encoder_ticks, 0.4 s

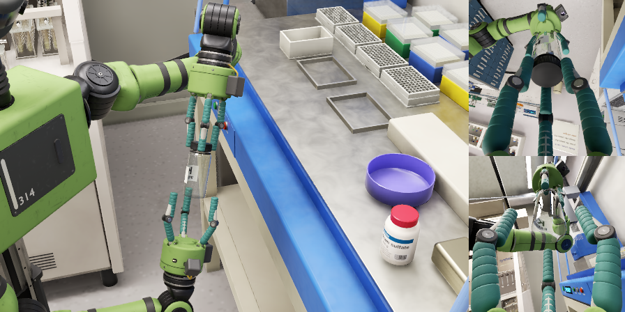R joints 18 -6 -52 68 -12 76 -128, 337 163 49, -8 49 87, 98 19 -1, 76. L joints 57 68 -15 128 -59 103 -143, 330 216 138, 9 -49 -87, 49 78 -39, 38. Torso joints 877. Camera 848 -537 742, -42 71 -57, 86 50 -1
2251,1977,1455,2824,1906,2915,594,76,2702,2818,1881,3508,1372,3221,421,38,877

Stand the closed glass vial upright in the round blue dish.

2251,1985,1461,2761,1910,2984,586,76,2815,2845,1769,3397,1292,3243,463,1,878
